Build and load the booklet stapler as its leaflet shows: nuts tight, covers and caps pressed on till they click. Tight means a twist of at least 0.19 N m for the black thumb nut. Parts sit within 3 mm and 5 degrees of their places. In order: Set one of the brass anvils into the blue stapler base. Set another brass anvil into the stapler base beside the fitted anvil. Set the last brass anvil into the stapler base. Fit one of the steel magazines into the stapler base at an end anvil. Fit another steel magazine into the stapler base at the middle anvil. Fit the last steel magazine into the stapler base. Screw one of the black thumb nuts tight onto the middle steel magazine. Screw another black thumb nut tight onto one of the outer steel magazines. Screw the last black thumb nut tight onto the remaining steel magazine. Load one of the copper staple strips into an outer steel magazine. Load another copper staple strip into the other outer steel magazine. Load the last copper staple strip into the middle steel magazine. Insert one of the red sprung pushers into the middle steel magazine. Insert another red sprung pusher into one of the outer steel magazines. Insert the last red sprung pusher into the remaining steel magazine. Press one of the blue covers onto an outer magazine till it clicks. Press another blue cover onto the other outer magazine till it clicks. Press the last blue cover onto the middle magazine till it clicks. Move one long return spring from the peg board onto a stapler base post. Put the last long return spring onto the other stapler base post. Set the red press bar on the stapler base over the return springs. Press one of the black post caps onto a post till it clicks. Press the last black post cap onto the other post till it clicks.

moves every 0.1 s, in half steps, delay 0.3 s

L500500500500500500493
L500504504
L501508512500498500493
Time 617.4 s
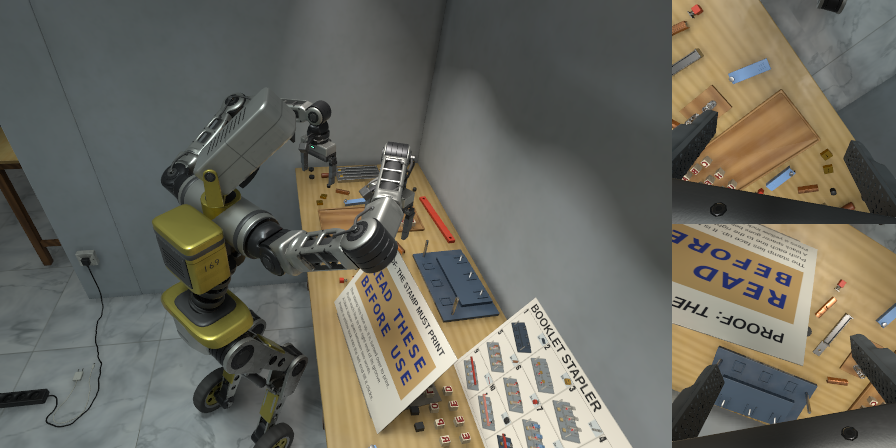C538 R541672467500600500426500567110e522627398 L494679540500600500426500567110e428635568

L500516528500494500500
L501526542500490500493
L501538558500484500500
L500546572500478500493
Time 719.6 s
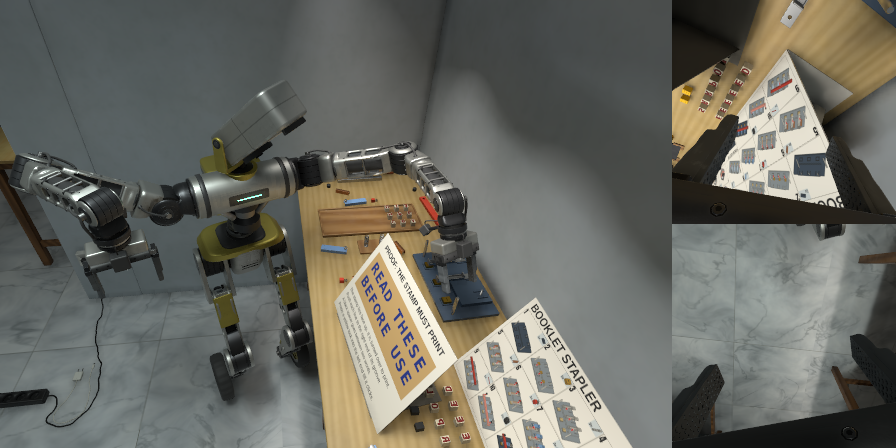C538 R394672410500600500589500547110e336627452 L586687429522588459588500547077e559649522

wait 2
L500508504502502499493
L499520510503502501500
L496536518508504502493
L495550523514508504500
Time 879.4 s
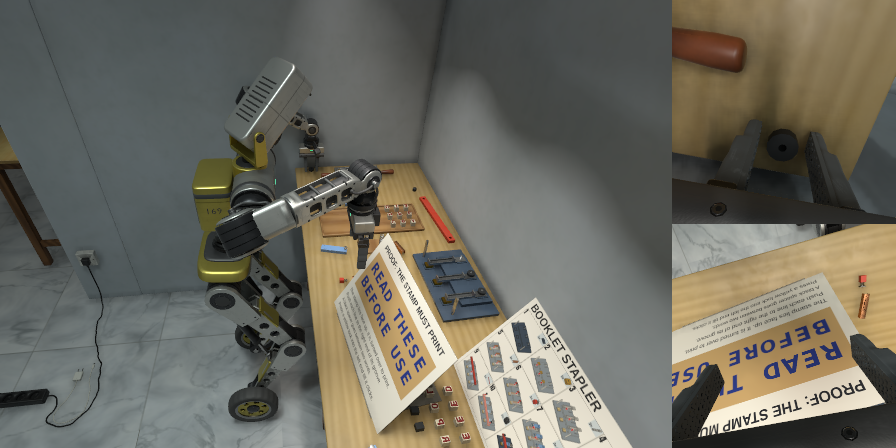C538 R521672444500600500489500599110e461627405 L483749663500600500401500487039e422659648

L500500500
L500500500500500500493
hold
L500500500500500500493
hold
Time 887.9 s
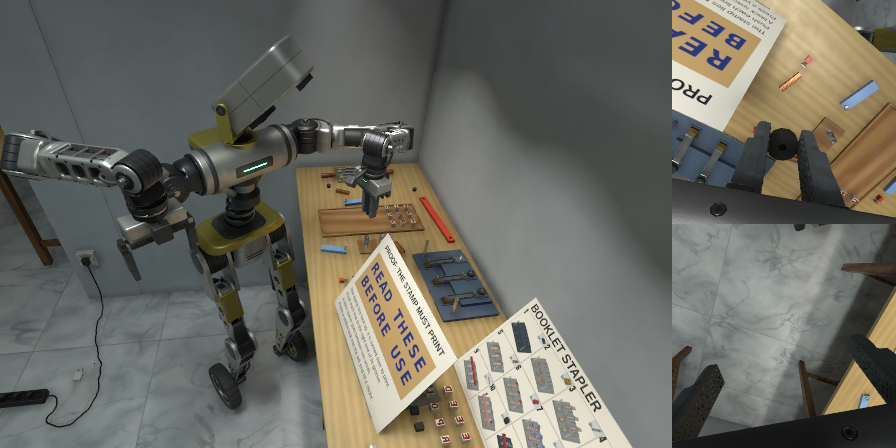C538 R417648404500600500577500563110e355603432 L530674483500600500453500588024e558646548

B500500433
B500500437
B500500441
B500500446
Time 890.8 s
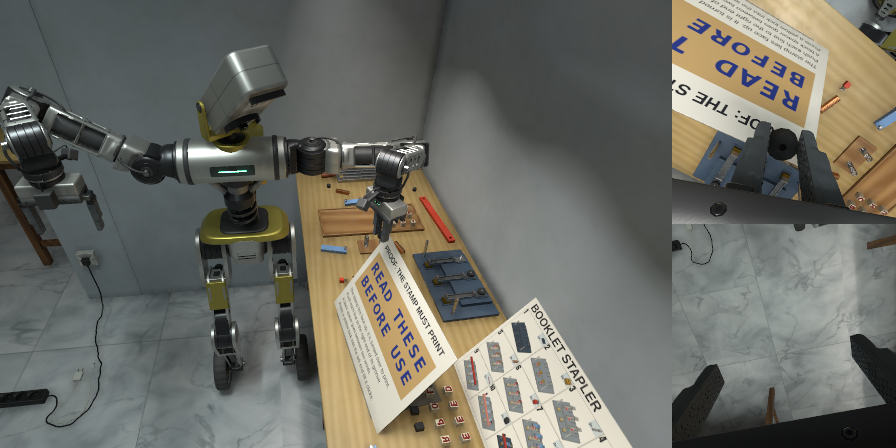C538 R361648429500600500599500515110e320603487 L540672459500600500447500585024e564644522

L586532527501450499500e492502536
L585538526499450499500
L582542529499450499500
L577548535501452499500
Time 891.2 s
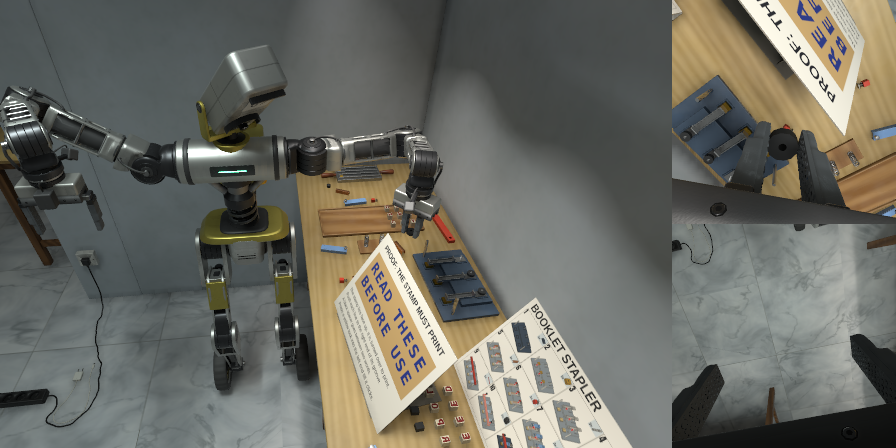C538 R361648429500600500599500515110e320603487 L561676466499600500418499557024e561642535

L571552538501454499500
L570556542500454497500
L570564551499454499500
L570570556500454500500
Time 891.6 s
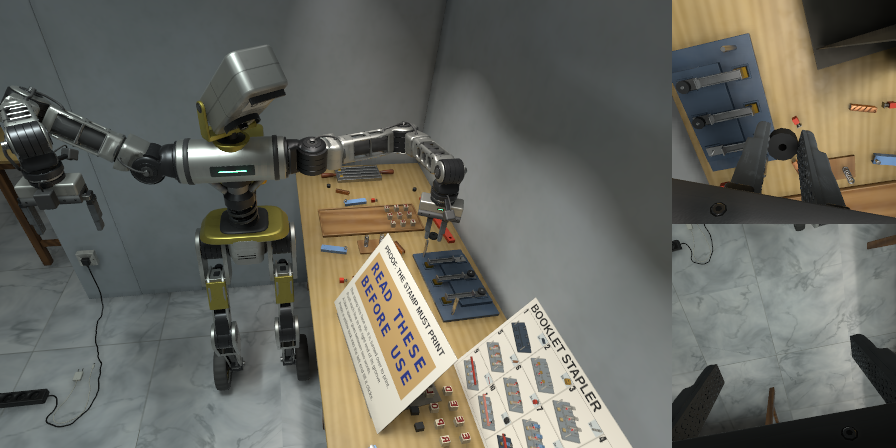C538 R361648429500600500599500515110e320603487 L579686473499600500403499522024e559642542

L568574562500458500500e495502512
L564576564499464499500e498508509
L558574564500474497500e499506504
L555572564501486499500e504504493
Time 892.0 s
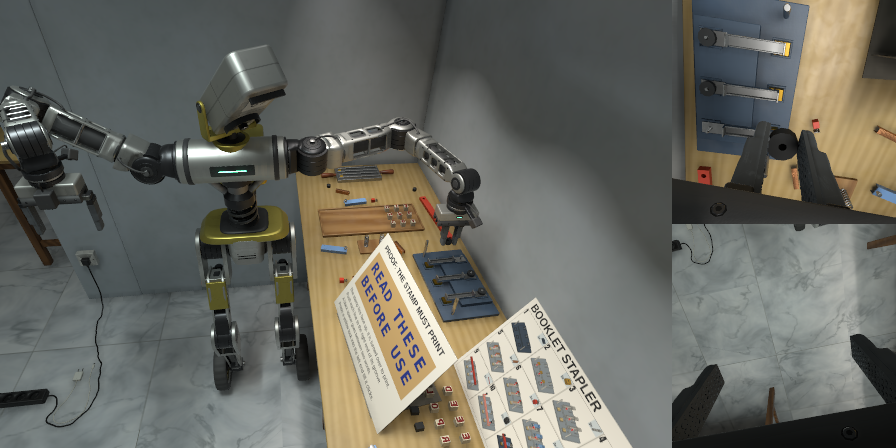C538 R361648429500600500599500515110e320603487 L594700484499600500401499487024e558641546

L555574561500494500500e507512487
L554574560
L546566550
L534554540
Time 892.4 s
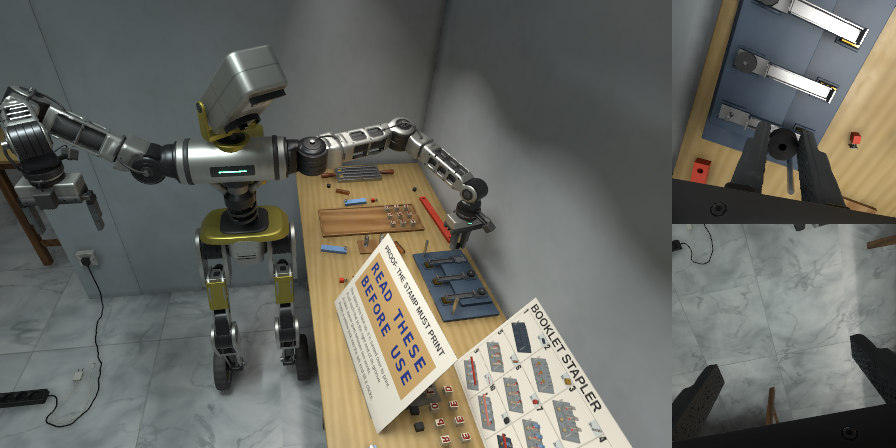C538 R361648429500600500599500515110e320603487 L608717499500600500406500467024e557642546

L522536523
L510522512
L504510504
hold
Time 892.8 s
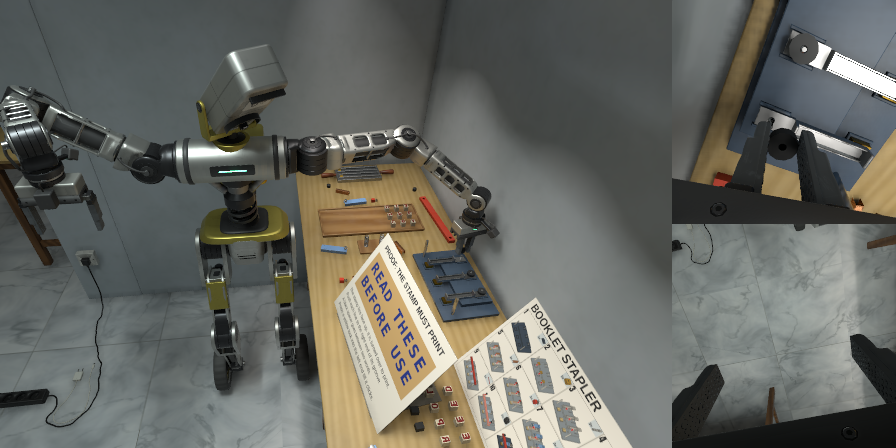C538 R361648429500600500599500515110e320603487 L618731510499600500406499466024e560646540

L500500500
hold
hold
L501500499
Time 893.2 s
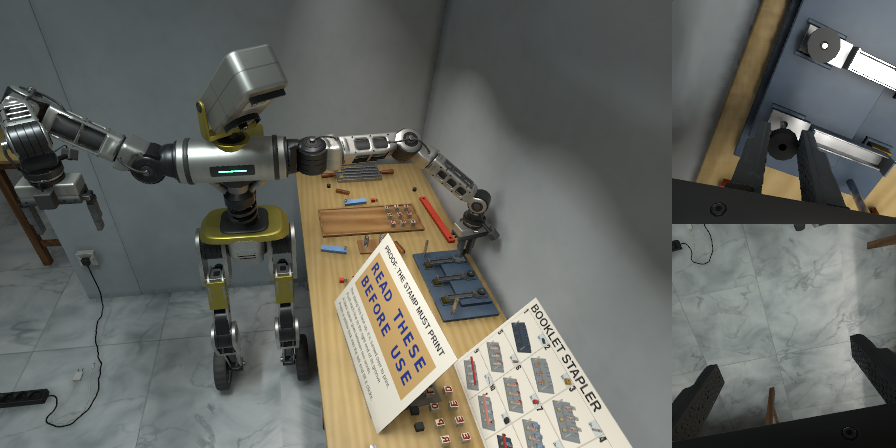C538 R361648429500600500599500515110e320603487 L619734512500600500406500466024e561647538

L503502494
L503506494
L501508499
L500510500
L500510500
L500506500
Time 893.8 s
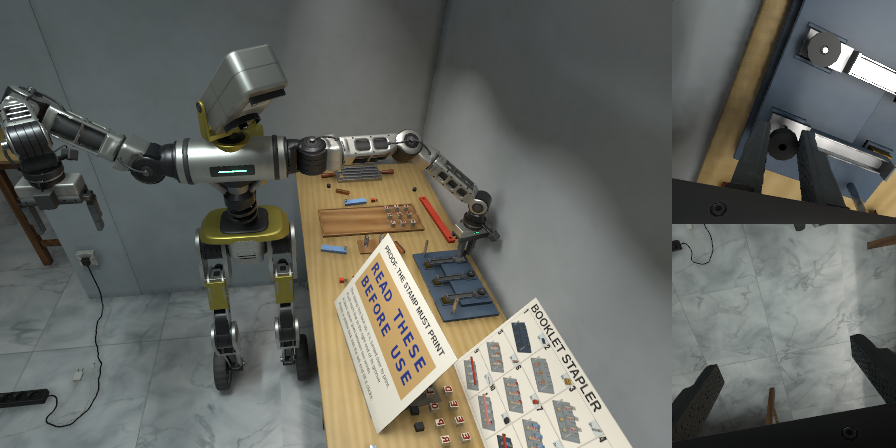C538 R361648429500600500599500515110e320603487 L620735511500600500406500466024e561647537

hold
hold
L500506500
L500510500
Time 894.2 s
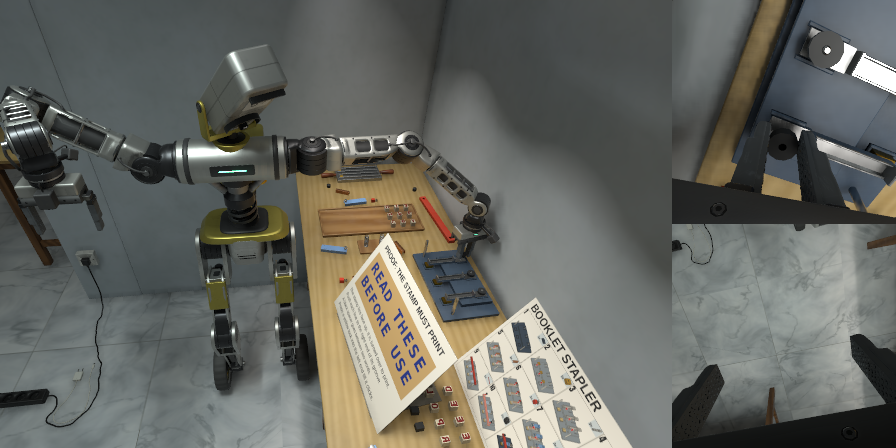C538 R361648429500600500599500515110e320603487 L620737511500600500406500466024e561647535

L500510500
L500510500
hold
hold
hold
